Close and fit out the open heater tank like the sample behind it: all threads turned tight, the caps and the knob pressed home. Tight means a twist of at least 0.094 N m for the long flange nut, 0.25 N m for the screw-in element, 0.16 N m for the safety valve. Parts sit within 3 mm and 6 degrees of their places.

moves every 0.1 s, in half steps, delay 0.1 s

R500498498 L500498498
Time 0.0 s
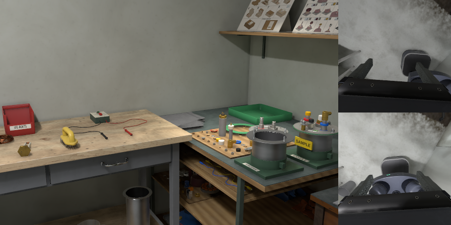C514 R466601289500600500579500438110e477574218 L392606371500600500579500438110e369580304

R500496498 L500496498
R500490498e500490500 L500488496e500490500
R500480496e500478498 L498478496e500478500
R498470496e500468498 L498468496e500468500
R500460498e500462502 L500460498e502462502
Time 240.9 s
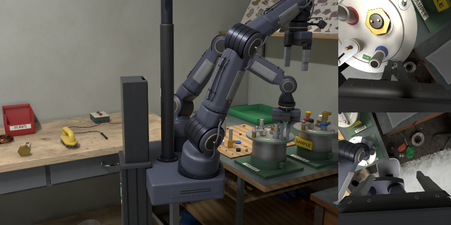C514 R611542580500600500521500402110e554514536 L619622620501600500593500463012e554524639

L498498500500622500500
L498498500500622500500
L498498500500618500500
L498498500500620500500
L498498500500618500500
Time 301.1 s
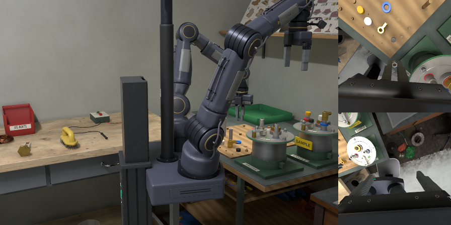C514 R611542580500600500521500402110e555515537 L582615673500600500592501461012e517514678

L530450384498446500500
L522458377498444500500
L516468377498446500500e535498471
L508488386500452500500
L501508398500456500500
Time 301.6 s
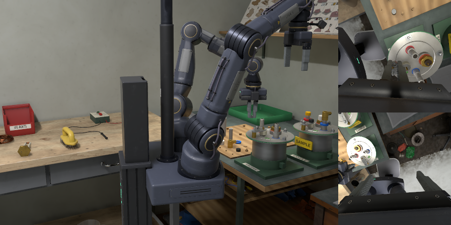C514 R611541580500600500521500402110e555515537 L589604641500600500600500508012e523513670

L497524436498472498500
L497528468498486500500
L499520494
L498508500500498500500
hold
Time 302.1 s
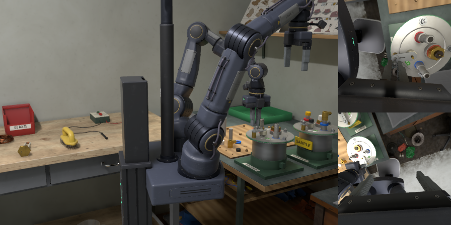C514 R611542580500600500521500402110e554515537 L589610629500600500597500525012e530513664

hold
hold
hold
hold
L498500502
hold
hold
L498498502
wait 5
L498502500
L496506500
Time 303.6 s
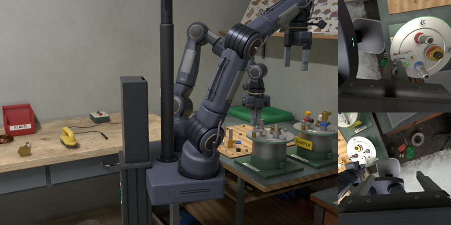C514 R611542580500600500521500402110e554515537 L589610630500600500597500526012e530513664

L496508502
L498508502
L500508500
L498510500
L498510500
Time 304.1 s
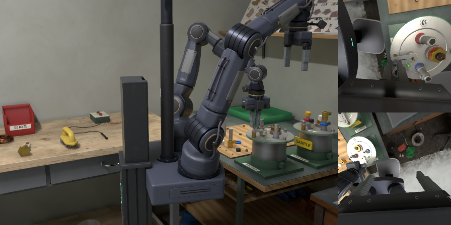C514 R611542580500600500521500402110e554515537 L589612630500600500597500525012e531513664

L498508500498500498500
L498508500
L498506500
hold
L498502500
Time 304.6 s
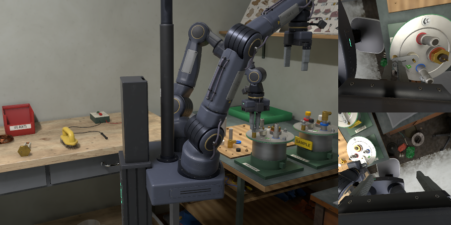C514 R611541580500600500521500402110e554515537 L589614630501600499597500525012e531514663

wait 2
L498502500500546500500
L498502500500594500500
L498502500500618500500
L498502500500620500500
L498502500500618500500
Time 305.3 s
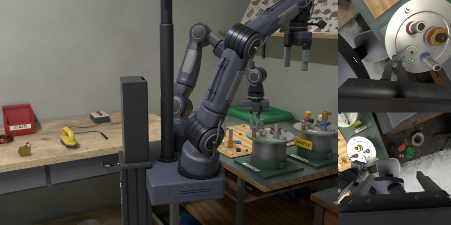C514 R611542580500600500521500402110e555515537 L589614630500600499596500472012e532514666

L498502500500620498500
L500502500500620498500
L500502500500620500500
L500502500500618500500
L500502500500616498500
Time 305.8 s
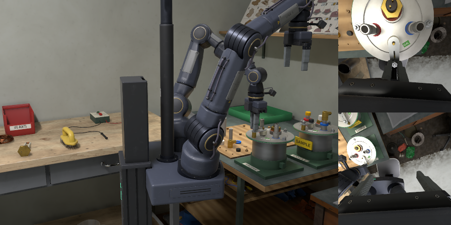C514 R611542580500600500521500402110e555515537 L589614630500600500522500402012e535516671

L500502498500618498500
L500500498500618500500
L500500498500618500500e516514523
L500500498500618500500
L500500498500618498500
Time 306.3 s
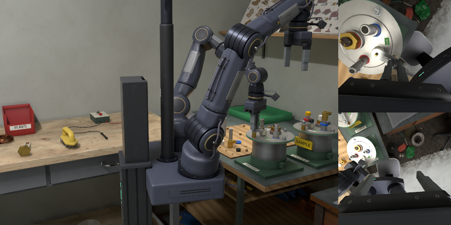C514 R611542580500600500521500402110e555515537 L589614630499600500426500433012e537519676

L500500496498620498500
L498500496500620500500
L498500496500620500500
L498500496498620500500
L498500496498614500500
